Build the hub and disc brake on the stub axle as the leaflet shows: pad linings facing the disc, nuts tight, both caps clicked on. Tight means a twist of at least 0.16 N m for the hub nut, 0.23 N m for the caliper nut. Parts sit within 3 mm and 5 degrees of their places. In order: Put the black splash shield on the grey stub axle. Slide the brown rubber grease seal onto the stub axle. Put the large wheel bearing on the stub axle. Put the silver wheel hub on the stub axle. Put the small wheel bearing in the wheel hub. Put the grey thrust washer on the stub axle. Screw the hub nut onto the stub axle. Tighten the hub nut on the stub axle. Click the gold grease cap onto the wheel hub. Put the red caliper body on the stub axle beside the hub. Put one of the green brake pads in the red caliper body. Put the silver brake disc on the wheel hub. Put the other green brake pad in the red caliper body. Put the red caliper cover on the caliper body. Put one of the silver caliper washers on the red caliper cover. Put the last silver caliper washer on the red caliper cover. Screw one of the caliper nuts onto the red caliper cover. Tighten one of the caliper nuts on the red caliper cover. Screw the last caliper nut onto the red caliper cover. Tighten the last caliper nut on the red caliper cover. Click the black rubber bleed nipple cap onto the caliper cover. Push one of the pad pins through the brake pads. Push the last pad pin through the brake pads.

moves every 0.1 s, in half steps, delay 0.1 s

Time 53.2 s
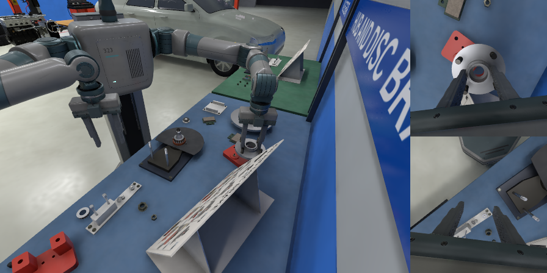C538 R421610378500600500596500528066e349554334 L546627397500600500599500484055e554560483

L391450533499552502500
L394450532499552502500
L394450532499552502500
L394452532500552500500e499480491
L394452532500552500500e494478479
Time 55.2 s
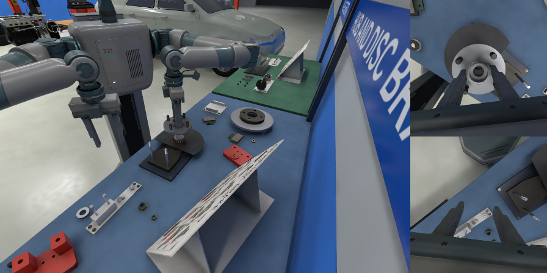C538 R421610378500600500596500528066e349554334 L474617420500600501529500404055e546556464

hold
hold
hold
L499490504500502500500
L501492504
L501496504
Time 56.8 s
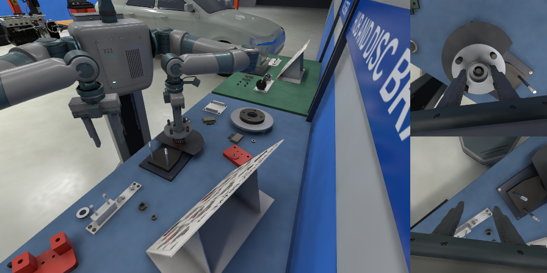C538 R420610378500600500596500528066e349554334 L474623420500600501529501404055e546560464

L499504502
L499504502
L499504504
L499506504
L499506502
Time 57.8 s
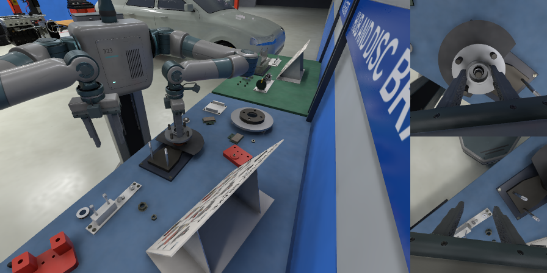C538 R420610378500600500596500528066e349554334 L474629420500600501529501404055e546564464

hold
hold
hold
L499490502
hold
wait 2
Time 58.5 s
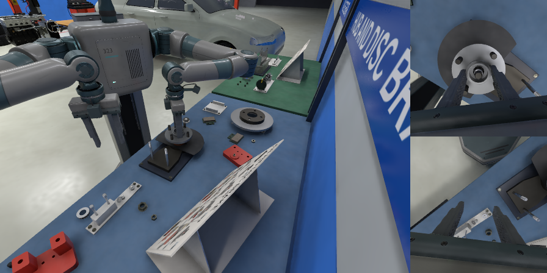C538 R420610378500600500596500528066e349554334 L474629420500600501529501404055e546565464

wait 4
L499498504500500500516
hold
hold
hold
R499502497 L499498502
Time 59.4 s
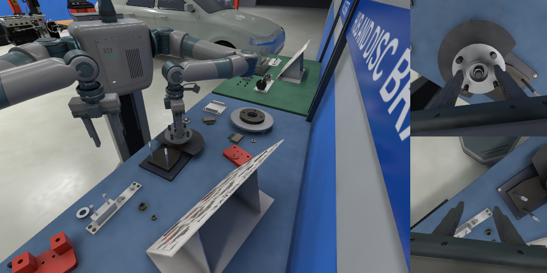C538 R420610378500600500596500528066e349554334 L474629420500600501529500404071e546565465

R493508483500506500500 L499482502
R484520464500514500500 L499462502
R475532440500526500500 L499438502498502499500
R468542423500534500488 L497424501
R464546413500542500500 L499422502
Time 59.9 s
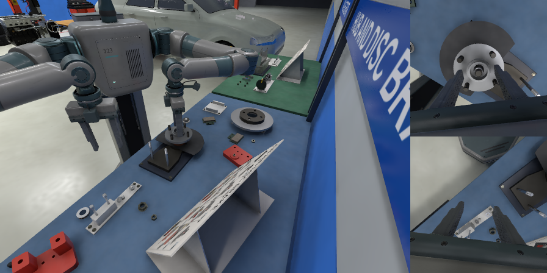C538 R418614372500600501598500520064e341557335 L474623420500600500528500404071e546560464

R463546411498546499500 L499426502
R464546413498548499500 L499440502
R466544416498550499500 L499454502
R467546418498550499500
R467548416498550499500
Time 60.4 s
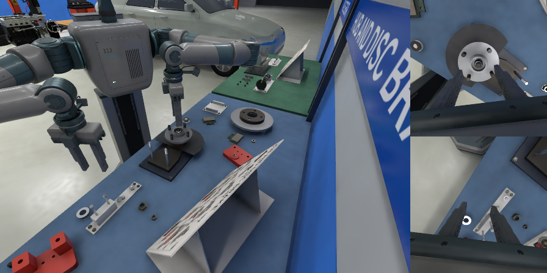C538 R411623355500600501599500489054e327562338 L474611420500600500528500404071e546552464

R466550416497548501500e458510514
R466552416497546501500
R470552423498540499500 L501498504
R474550435498532499500
R482546457500520500500
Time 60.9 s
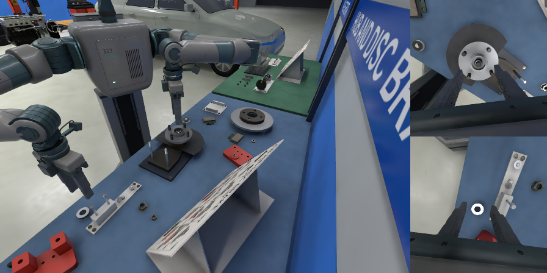C538 R404634339500600501591500459054e319565341 L474610420500600500528500404071e546552464

R489536476498512499500
R495524490
hold
hold
hold
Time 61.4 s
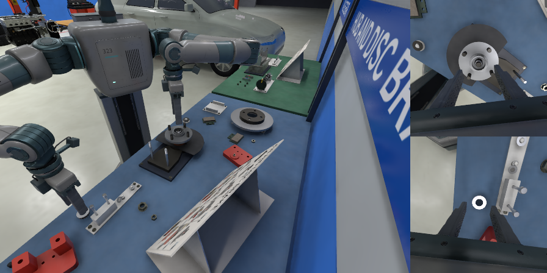C538 R402640334500600500588500452054e318566342 L474610420500600500528500404071e546552464

hold
L499498502
hold
R503496505
hold
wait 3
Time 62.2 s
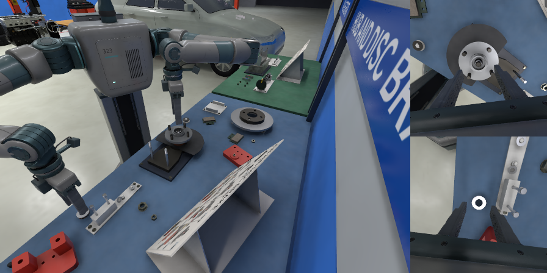C538 R403640334500600500588500452054e318566342 L474610420500600500528500404071e546552464

R501512503
R503528505
R503542505
R501546504
R499540502
R499530502
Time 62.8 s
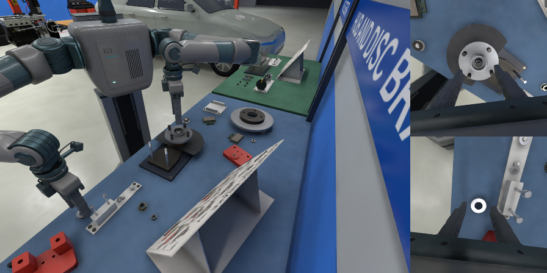C538 R403646334500600500588500452054e319569342 L474610420500600500528500404071e546552464

R499518504
R501506503500500500500
hold
R501498503
hold
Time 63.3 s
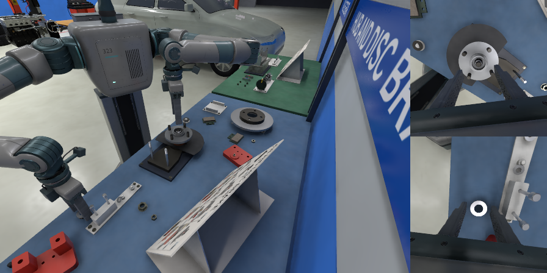C538 R403650334500600500588500452054e319570342 L474610420500600500528500404071e546552464

R501498503500500500460
R499498502500500500460
R499498502500500500460
R499498502500500500490
R499498502500500500490
R501498503500500500490
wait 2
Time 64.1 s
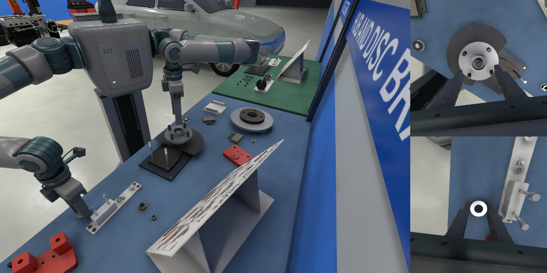C538 R403650334500600501588500452039e319570342 L474610420500600500528500404071e546552464

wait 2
R503480509500498500500
R506462521500494500500
R517440541498486499500
R526430563500478500500
R538422585500468500500
R543420597499462502500e557474478
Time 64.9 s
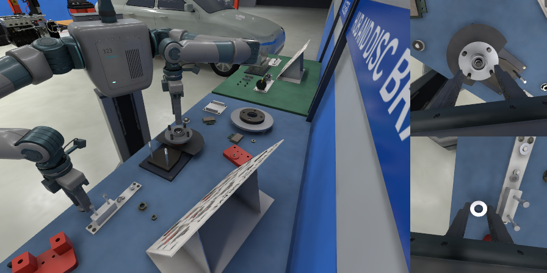C538 R406641341501600500591499459039e322568341 L474610420500600500528500404071e546552464

R545420604499456502500
R546422607499454502500
R546424609502452501500
R546424609502454501500
R545428604502456501500
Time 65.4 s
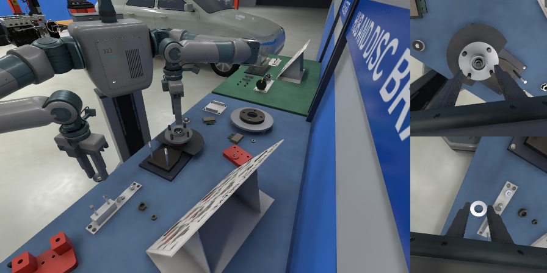C538 R415626360500600499599500488039e336563336 L474610420500600500528500404071e546552464

R542430599502462501500
R538440587502468501500e590468488
R531448575500476500500e578466491
R524460558500482500500 Le501496503
R516470543500488500500
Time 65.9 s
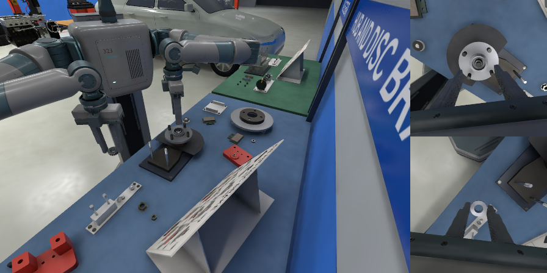C538 R423614377500600500599500511039e353556333 L474610420500600500528500404071e546552464

R511480526
hold
hold
hold
hold
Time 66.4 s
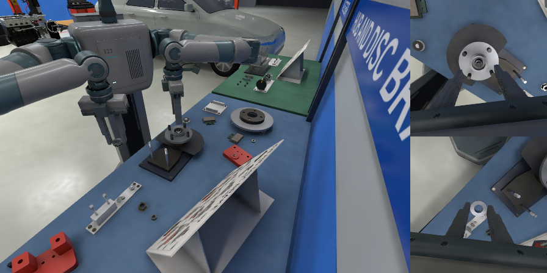C538 R425612382500600500599500515039e356554333 L474610420500600500528500404071e546551464

B500501504
B499505515
B497511532
B495517548
B494521561
B494524569
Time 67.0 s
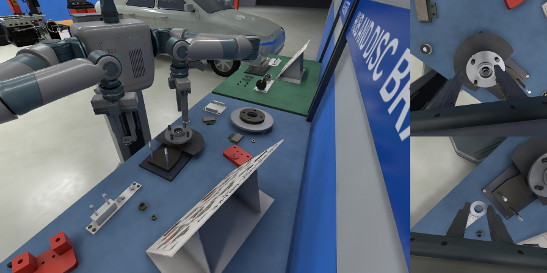C538 R439612389500600500597500525039e381554335 L484610432501600500537500407071e552551489

B493525573
B493524571
B494521565
B495518554
B496513540
